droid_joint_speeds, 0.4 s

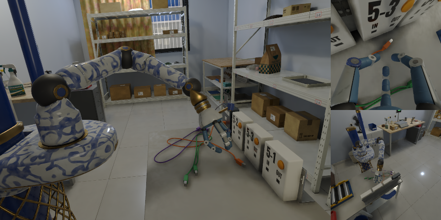R joints -56 75 -68 98 -122 -31 -60, 625 -24 851, 36 -50 -79, -80 -59 0, 31, tips 0 -23 147, 20 12 146, -20 12 147. Torso joints 539. Base. Camera 409 -656 1224, 2 95 -32, 100 -5 -8

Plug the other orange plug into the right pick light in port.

[0.26, 0.07, 0.09, -0.21, 0.04, 0.06, -0.09, 0.78, 0.000, 0.000, 0.000, 0.000, 0.000, 0.000, 0.000, 0.000, 0.000, 0.000, 0.000, 0.000, 0.000]
